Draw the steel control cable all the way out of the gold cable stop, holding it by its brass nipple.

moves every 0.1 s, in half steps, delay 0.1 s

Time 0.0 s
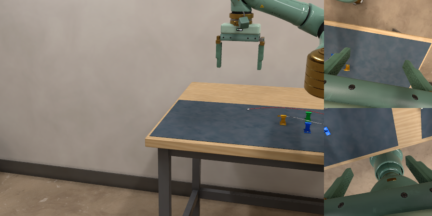C518 R671562529500600500595500469110e736513498 L559564545500600500405500531110e625536543

hold
R499498498 L505502504500504500500
L513508514500508500500
L525516527500516500500
L539524540500524500494
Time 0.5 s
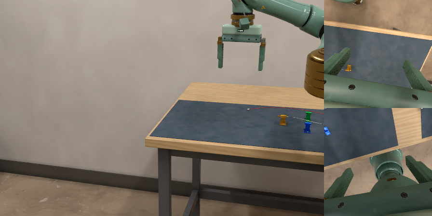C518 R671562529500600500595500469110e736513498 L561566548500600500407499537110e628538542

L547530549500530500500
R502500499 L549534552500534500495
L549536552502536499500
L548536551502534499500
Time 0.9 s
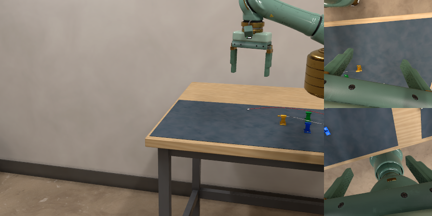C518 R671562529500600500595500469110e736513498 L572574560499600500419500559099e636545539

L536526537502524499500e517532493
L515510514500512500500e498530501
L501500502e490528506
L500500500502500499493e490526506
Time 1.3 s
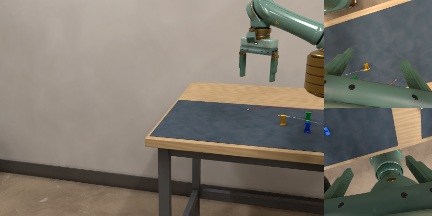C518 R671562529500600500595500469110e736513498 L577577565499600500427500568099e637552539

L517514518502512499500e503522498
L532526535500526500500e511524491
L525520527500520500500e506524494
L510506508e498520501
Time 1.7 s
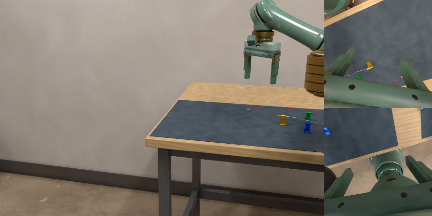C518 R672562529500600500595500469110e736513498 L582581570499600500436500577092e638558538

L502502503502504499491e497514502
L517514518500516500500e502514496
L534528534500528500492e508522490
L538536541500534500500e507532491
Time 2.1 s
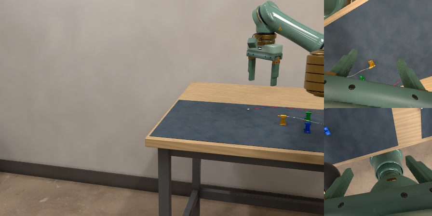C518 R671562529500600500595500469110e736513498 L586584574500600500446500584075e639562537

L538536541500534500491e500538493
L537536539502534499500e500532493
R499498498 L535536535502534499492e503522494
L531536533502536499500e505516493
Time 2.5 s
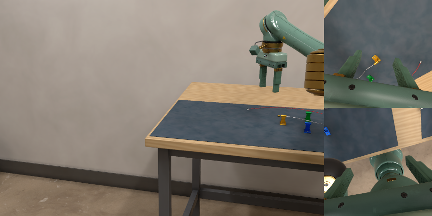C518 R671562529500600500595500469110e736513498 L594593583500600500469500595058e639568536

L530538531502536499494e501518495
L529538529502534499500
L525538527502534499500
L520540523502534499500
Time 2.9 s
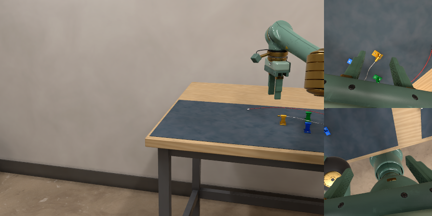C518 R671562529500600500595500469110e736513498 L600601589500600500496500600052e639573535

L518542519500534500500
L513540514501532502500
L508536509502526499497
L503528505502518499500
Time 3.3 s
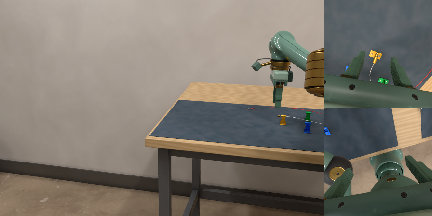C518 R671562529500600500595500469110e736513498 L604610593500600500520500598049e636579533

L501520502502512499500
L500510500
hold
hold
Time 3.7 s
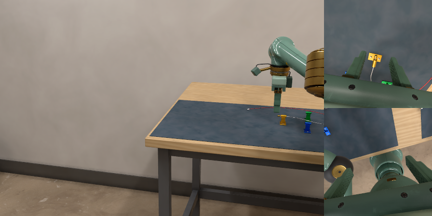C518 R671562529500600500595500469110e736513498 L604613593500600500525500597049e636582533

hold
hold
L502498499
hold
L502496499
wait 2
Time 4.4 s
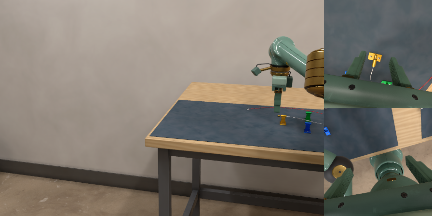C518 R671562529500600500595500469110e736513498 L604613593500600500525500597049e636581533

hold
L501504497500500500495
L500510496500500500482
L501516495
L501522495500500500490
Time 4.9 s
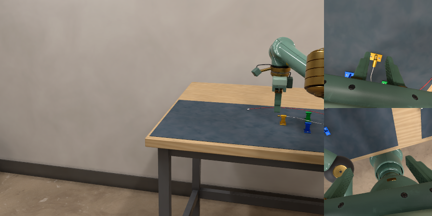C518 R671562529500600500595500469110e736513498 L604615593500600500525500597031e636583532

L501522497
L499518498500500500497
L501514497
L499508498
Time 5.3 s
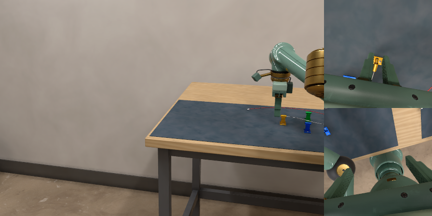C518 R671562529500600500595500469110e736513498 L604619592500600500525500597018e635587531

hold
L499500498
L499500498500500500482
hold
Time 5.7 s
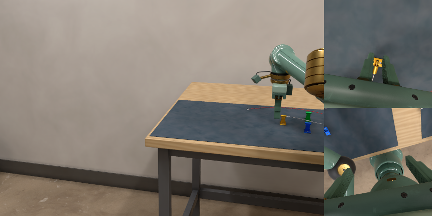C518 R671562529500600500595500469110e736513498 L604620592500600500525500597006e635587531

hold
hold
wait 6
L491500501
L480500502
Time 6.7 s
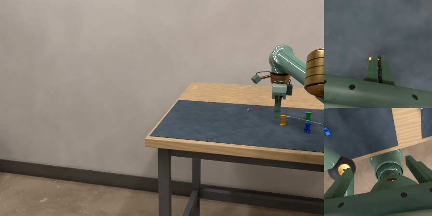C518 R671562529500600500595500469110e736513498 L604620592500600500525500597004e634587531

L466498506500496500500
L454498508501492502500
L439498510501490502500
L426496508500486500500
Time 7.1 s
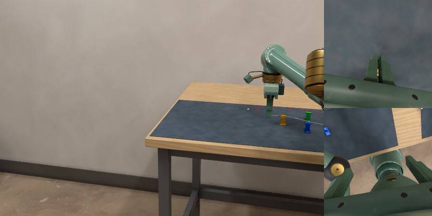C518 R671562529500600500595500469110e736513498 L594620594499600500520500598004e628587534

L413496507502484499500
L407496503502482499500e446486527
L405496500500482500500e445482525
L405496495501482502500
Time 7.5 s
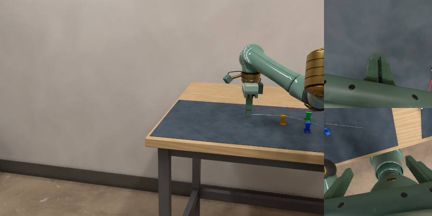C518 R671562529500600500595500469110e736513498 L574620596501600500507500600004e616584540

L403496492501482502500
L402496488501482502500
L405494484501482502500
L406496478501482502500
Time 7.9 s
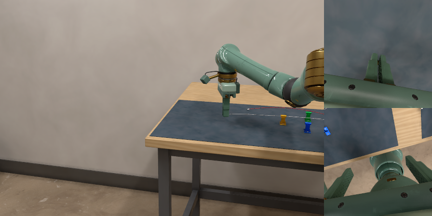C518 R671562529500600500595500469110e736513498 L553619594500600500493500600004e601583543

L407496476502482499500
L407496471502480499500
L409494467501476502500
L412496464501474502500
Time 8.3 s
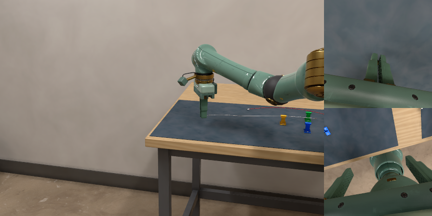C518 R671562529500600500595500469110e736513498 L532619588500600500477500597004e586581543

L412496461501474502500
L413496458500474500500
L417498458500476500500
L425500458501480502500
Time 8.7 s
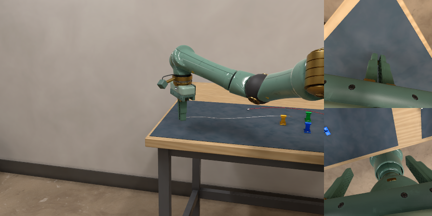C518 R671562529500600500595500469110e736513498 L513619579500600500459500591004e571579540

L436504461501482502500
L448510466500486500500
L459516473500490500500
L473520481501494502500
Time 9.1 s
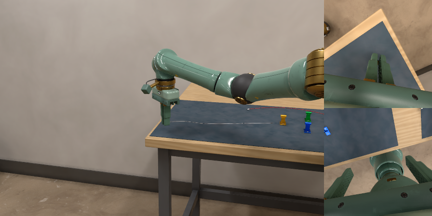C518 R671562529500600500595500469110e736513498 L501621572500600500449500586004e562579536

L487518489
L494514494
L496508498
hold
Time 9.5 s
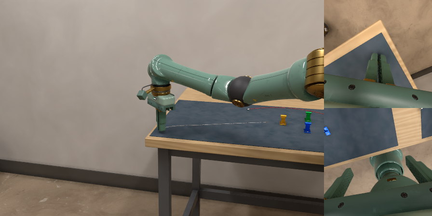C518 R671562529500600500595500469110e736513498 L499625571500600500448500586004e561580535

hold
L502498499
hold
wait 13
L500498500500498500514
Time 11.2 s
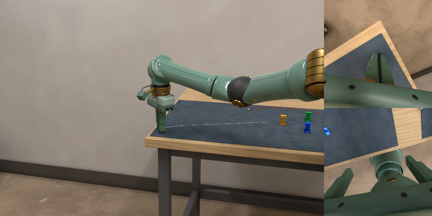C518 R671562529500600500595500469110e736513498 L499625571500600500448500586004e561580535

hold
L499498498500500500506
L499488498
L502472499500500500518
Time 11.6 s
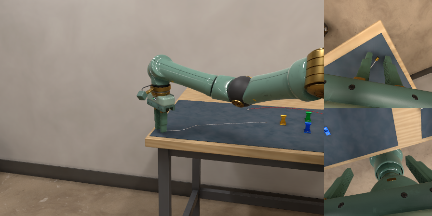C518 R671562529500600500595500469110e736513498 L499624571500600500448500585025e561580535

L502446499
L502422499500500500517
L499410498
L499410498499500498506
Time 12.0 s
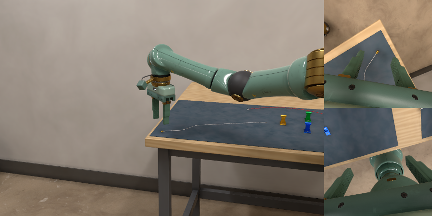C518 R671562529500600500595500469110e736513498 L499611571499600500448499585060e561572538

L499430498
L499454498e501460509
L502476499e504476507
Le504492502
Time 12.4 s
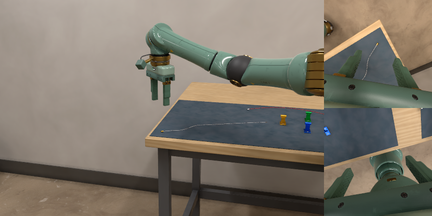C518 R671562529500600500595500469110e736513498 L498597571500600500448500585066e560563540

hold
hold
hold
hold
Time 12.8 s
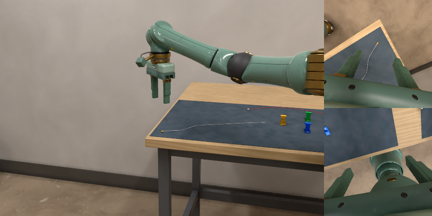C518 R671562529500600500595500469110e736513498 L499597571500600500448500585066e560563540

hold
hold
hold
hold
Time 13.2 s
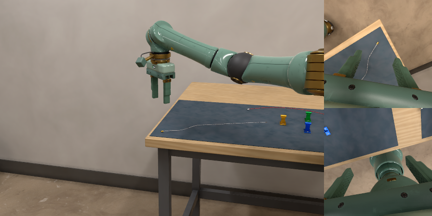C518 R671562529500600500595500469110e736513498 L499597571500600500448500585066e560563540

hold
hold
hold
hold
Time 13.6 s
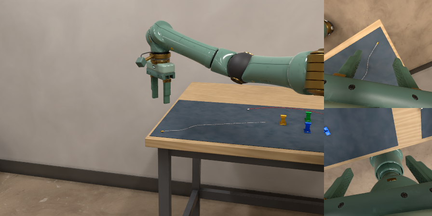C518 R671562529500600500595500469110e736513498 L499597571500600500448500585066e560563540

hold
hold
hold
hold
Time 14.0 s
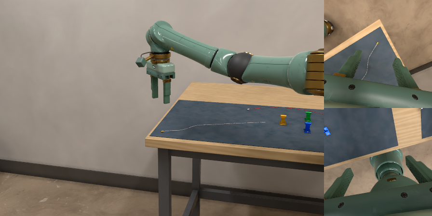C518 R671562529500600500595500469110e736513498 L499597571500600500448500585066e560563540

done
